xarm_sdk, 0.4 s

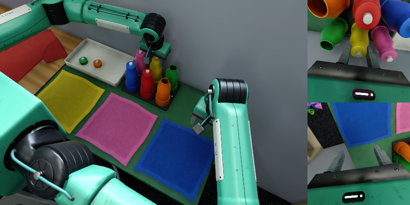R 419 -475 211, 0 2 -100, 0 100 2, 77. L 610 -161 157, 21 2 -98, -11 99 0, 40. Base. Camera 76 -476 841, 44 26 -86, 56 -83 4
right.set_servo_cartesian([419.5, -475.3, 210.7, 179.0, 0.3, -179.8])
right.set_gripper_position(599)
left.set_servo_cartesian([610.1, -161.3, 156.6, 179.9, 12.4, -174.0])
left.set_gripper_position(305)
base.move(0.0, 0.0, 0.0)

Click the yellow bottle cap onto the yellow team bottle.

right.set_servo_cartesian([418.9, -474.9, 211.1, 179.0, 0.3, -179.8])
left.set_servo_cartesian([609.8, -161.6, 159.0, 180.1, 12.2, -174.0])
left.set_gripper_position(1)
base.move(-0.2, 0.1, 0.0)
